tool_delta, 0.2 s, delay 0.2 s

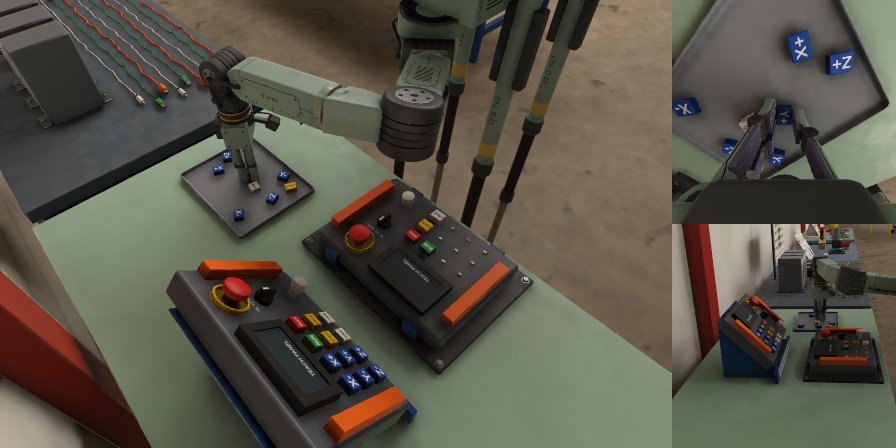R -217 690 733, 0 100 0, -1 0 100, 20. Base. Camera 716, -3 77 63, 100 3 0

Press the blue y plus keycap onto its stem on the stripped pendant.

R500500495500500500481 B500500500
